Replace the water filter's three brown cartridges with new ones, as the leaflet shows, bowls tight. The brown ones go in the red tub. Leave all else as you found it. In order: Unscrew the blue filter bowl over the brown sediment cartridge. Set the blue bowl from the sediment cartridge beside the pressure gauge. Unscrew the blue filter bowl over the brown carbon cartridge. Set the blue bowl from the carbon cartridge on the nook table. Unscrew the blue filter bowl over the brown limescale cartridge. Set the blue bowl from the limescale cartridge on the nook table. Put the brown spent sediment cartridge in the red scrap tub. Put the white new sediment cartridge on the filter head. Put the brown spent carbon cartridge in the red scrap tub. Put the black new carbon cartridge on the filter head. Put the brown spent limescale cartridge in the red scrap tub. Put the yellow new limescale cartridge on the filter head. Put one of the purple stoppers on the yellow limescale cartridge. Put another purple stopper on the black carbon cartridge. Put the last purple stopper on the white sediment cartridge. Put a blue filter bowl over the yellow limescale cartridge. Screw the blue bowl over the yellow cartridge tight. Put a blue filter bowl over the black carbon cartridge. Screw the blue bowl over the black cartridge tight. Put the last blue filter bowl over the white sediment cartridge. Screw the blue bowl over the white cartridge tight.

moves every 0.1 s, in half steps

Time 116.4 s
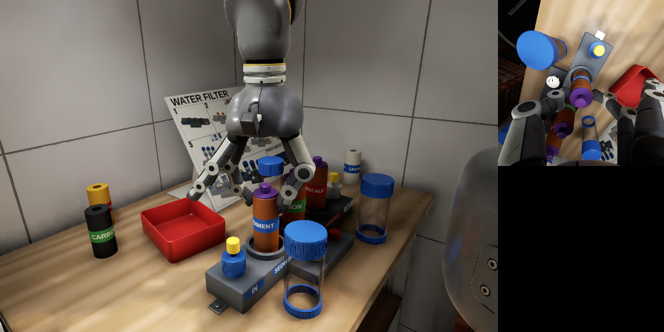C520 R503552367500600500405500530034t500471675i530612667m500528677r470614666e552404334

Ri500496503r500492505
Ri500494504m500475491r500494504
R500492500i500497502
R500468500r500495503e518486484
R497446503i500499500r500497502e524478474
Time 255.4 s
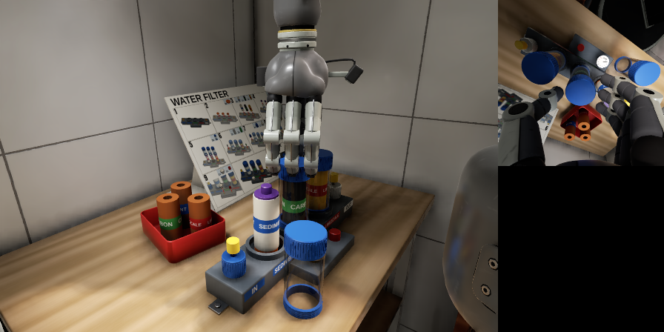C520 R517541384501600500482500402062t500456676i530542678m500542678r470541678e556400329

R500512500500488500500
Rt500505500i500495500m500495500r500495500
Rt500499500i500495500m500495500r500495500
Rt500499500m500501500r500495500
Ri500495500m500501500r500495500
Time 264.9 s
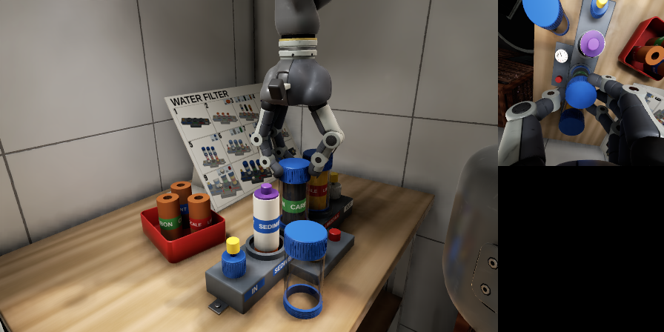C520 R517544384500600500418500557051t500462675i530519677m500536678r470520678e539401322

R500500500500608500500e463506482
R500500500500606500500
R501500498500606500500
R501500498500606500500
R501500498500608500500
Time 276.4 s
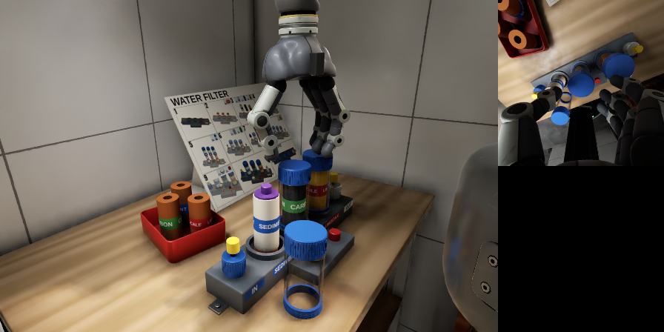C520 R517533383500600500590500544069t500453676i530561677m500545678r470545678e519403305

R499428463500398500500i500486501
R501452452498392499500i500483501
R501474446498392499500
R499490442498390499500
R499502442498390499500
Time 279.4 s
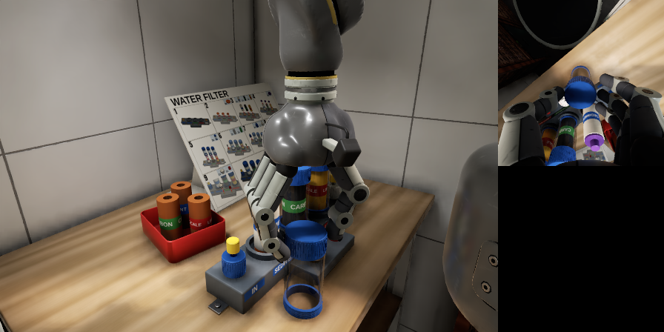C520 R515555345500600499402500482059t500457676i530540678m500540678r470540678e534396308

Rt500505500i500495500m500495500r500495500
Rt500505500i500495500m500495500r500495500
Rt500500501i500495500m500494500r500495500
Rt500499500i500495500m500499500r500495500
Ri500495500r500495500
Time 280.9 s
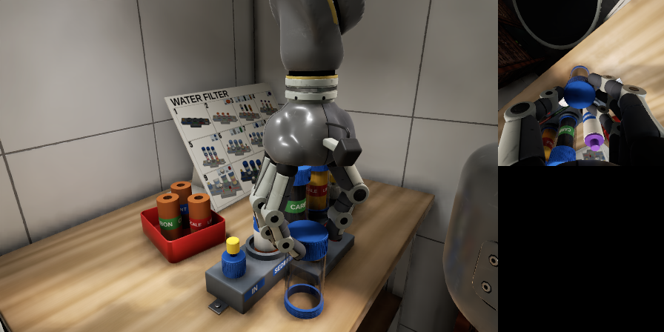C520 R515555345500600499402500482056t500458676i530520678m500537679r470522678e535396308

Rt500513497i500495498m500493498r500493498
Rt500526494i500489496m500486497r500487496
Rt500534489i500484494m500482495r500483493
Ri500484494
R500494500500498500500t500532489i500483494m500481495r500482493
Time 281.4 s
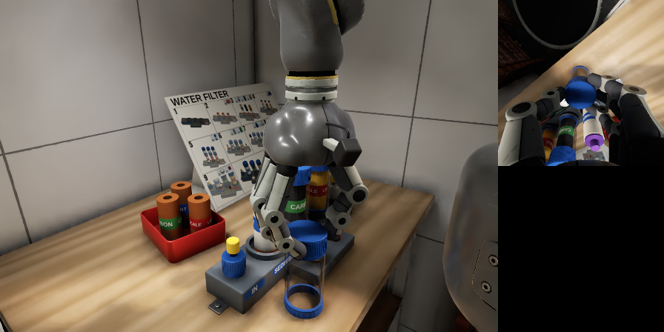C520 R515555345500600499402500482050t500462675i530520677m500535678r470520678e535396308

R500466500500496500500e518484468
R500434500500490500500
R500404500500476500500
R499384504500462500500
R497374510500448500500
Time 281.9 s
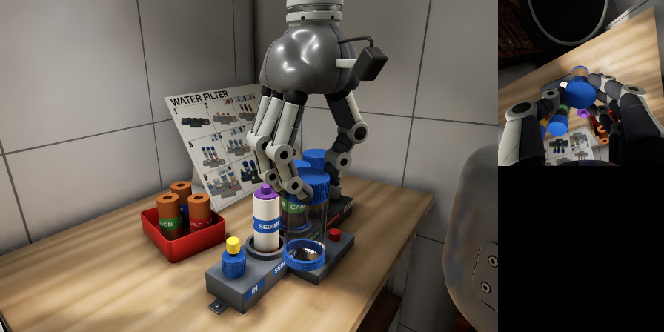C520 R515531346499600500409499459050t500462675i530519677m500535678r470520678e551388295

R493376515501438498500
R487382525500430497500
R481396536498426499500
R472426550498430499500
R466460557498436499500
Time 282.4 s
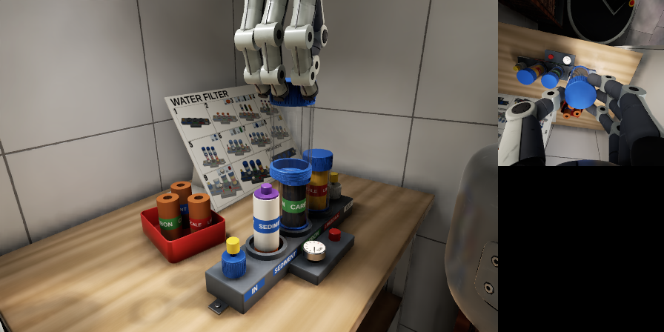C520 R510504355500600499452499412050t500462675i530519678m500535678r470520678e564386288

R462502565498440499500
R465530562500446500500
R476538545503462500500
R488532524503478500500
R495518509502490501500
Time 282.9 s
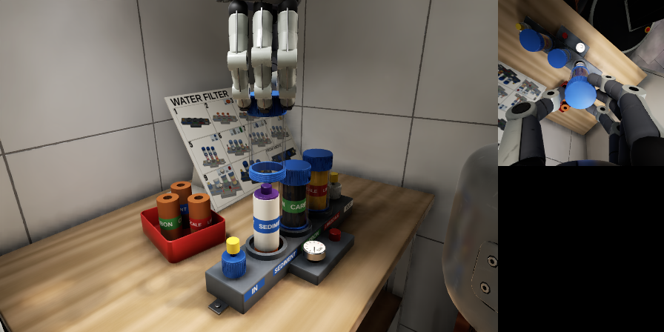C520 R503511367501600499488499401050t500462675i530519678m500535678r470520678e549389298

R497506503
hold
hold
hold
R500506500499498502500
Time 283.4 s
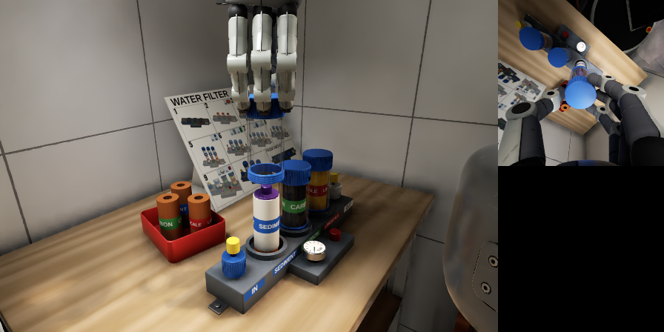C520 R503512367500600499489499401050t500462675i530519678m500535678r470520678e549389298

R498514499
R498524499497500500500
R500532500e477508509
R502540501
R501546498
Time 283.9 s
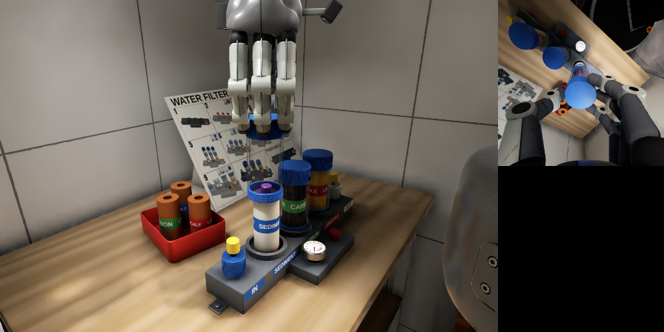C520 R503521367500600498489498401050t500462675i530519678m500535678r470520678e544391301

R501556498
R500562500
R500562500
R501560498
R501548498502500501500
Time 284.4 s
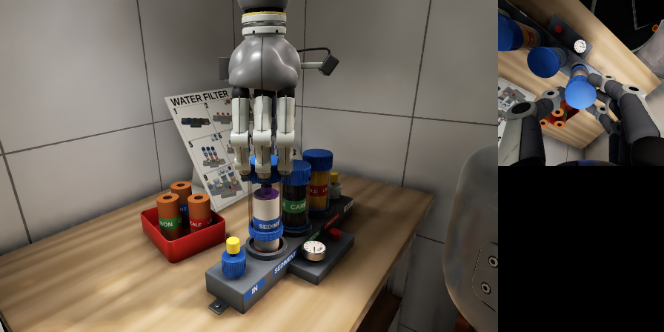C520 R503538367500600498489498401050t500462675i530519678m500535678r470520678e536396308

R500534500
R500522500
R500514500
R500508500
R501506498500504500500e488504498
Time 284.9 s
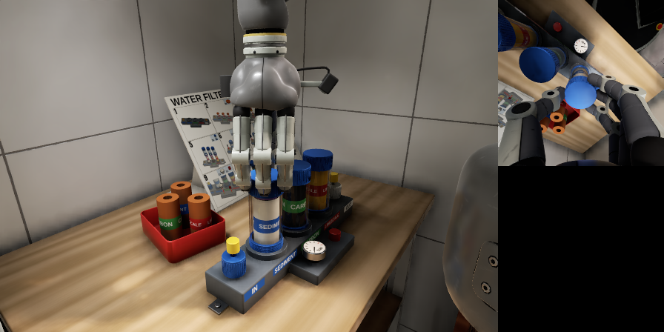C520 R503543367500600498488498401050t500462675i530519677m500535678r470520678e533398311

R501504498500528500500
R500504500500556500500
R500504500500582500500
R500504500500600500500
R500504500500608500500e469510477
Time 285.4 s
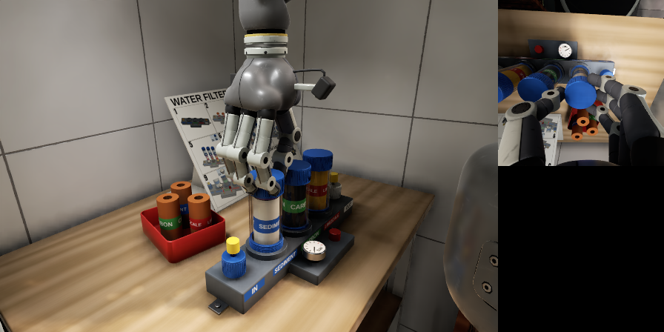C520 R503543367499600499428498431050t500462675i530519677m500535678r470520678e529399308

R501504498500608500500
R501504498500608500500
R500504500499608502500e462514474
R501504498500610500500
R501504498498610499500
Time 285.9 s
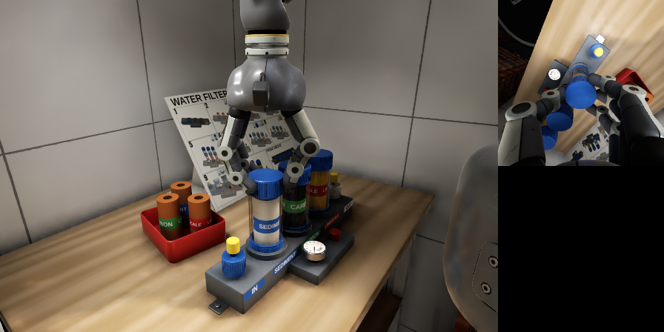C520 R503543367498600501404498527050t500462675i530519677m500535678r470520678e519402301

R501504498498608499500
R501504498500608500500e453526466
R501502498500608500500
R501502498500608500500
R501502498500610500500e445542460
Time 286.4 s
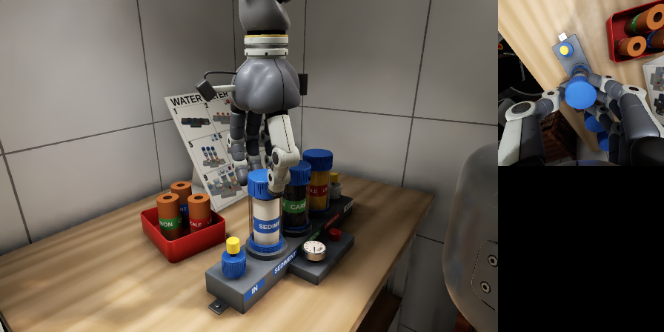C520 R503543368499600502475498597050t500462675i530520678m500535678r470520678e508409292

R501502498500602500500
R501502498500562500500
R501502498500522500500
hold
hold
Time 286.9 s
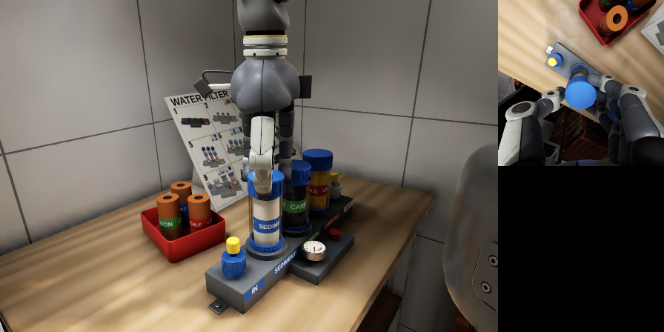C520 R503543368500600502513498599050t500462675i530520678m500535678r470520678e500415287

hold
Re517486514
Re537470528
Re543466533
Re541470532
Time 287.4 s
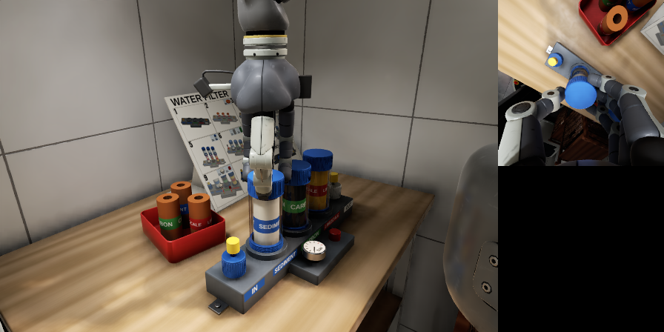C520 R503543368500600502513498599050t500462675i530520678m500535678r470520678e507409291

Re540474533
Re540476533
Re552470541
Re543478533
Re535484529
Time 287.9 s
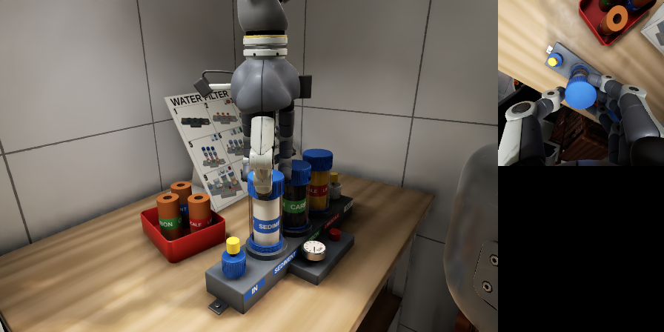C520 R503543368500600502513498599050t500462675i530520678m500536678r470520678e518403299

Re535486529
Re534490528
Re532492527
Re530492527
Re528494526
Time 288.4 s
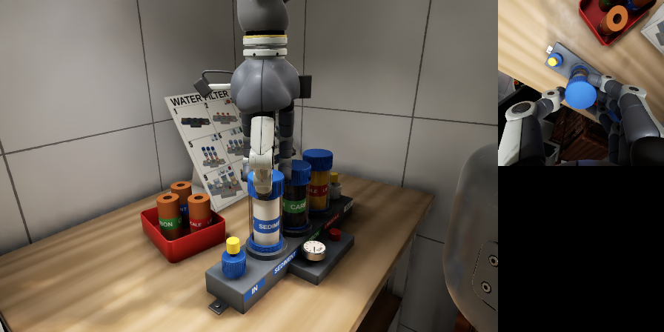C520 R503543368500600502513498599050t500462675i530520678m500535678r470520678e527399306

Re523496522
hold
hold
R501502498498546499500
R501502498498592499500
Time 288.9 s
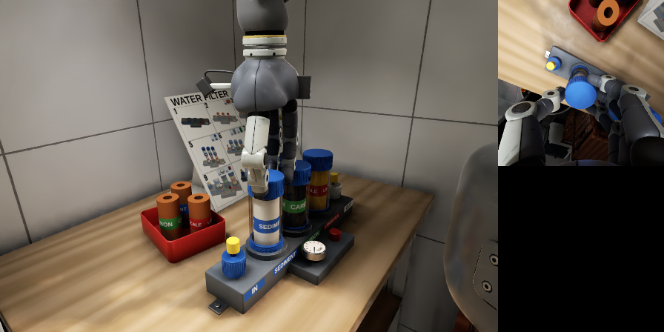C520 R503543368501600502537498593050t500462675i530520678m500535678r470520678e529399308

R501502498500606500500
R501502498500608500500
R501502498500608500500
R500502497500608500500
R500502497500608500500
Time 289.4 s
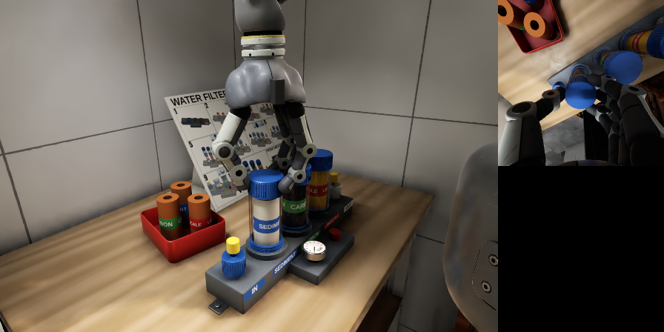C520 R503543367501600501599498516050t500462675i530520678m500535678r470520678e520402301

R501502498500608500500
R500502497499608502500
R500502497499602502500
R500502497500562500500
R500502497500522500500
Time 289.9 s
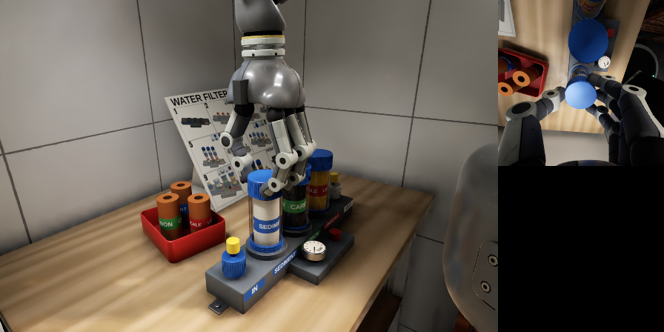C520 R503543367501600500581499441050t500462675i530520678m500535678r470520678e510407295

hold
hold
R500500500
hold
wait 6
R500502500500502500500t500522494i500487496m500486497r500488496
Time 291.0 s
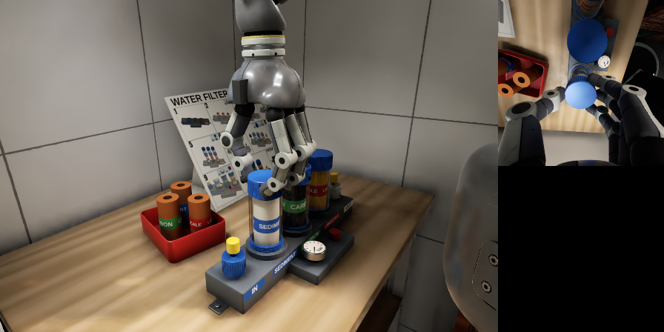C520 R503543367501600499580498440050t500462675i530520678m500535678r470520678e510407295

R500502497500504500500t500507499i500496499m500496499r500496499
Rt500499500i500501500m500501500r500501500
R498500499t500498500i500502500m500502500r500502500
R500488500500490503500t500498500i500504500m500503500r500503500
R500474500500472503500t500496500i500506500m500504500r500505500
